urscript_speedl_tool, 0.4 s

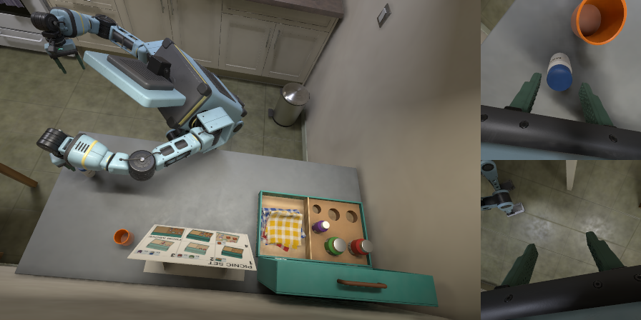R -687 927 882, 12 97 -21, -89 1 -45, 72. L -561 1008 415, 0 100 0, 86 0 52, 57. Base. Camera 1111, 12 90 43, 99 -13 0

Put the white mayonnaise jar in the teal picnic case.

speedl(in_tool([0.000, 0.000, 0.000, 0.00, 0.00, 0.00]), a=5) # right
rq_move(88) # right
speedl(in_tool([0.000, 0.000, 0.042, 0.00, 0.00, 0.00]), a=5) # left
rq_move(124) # left
set_base([0.000, 0.000, 0.000])
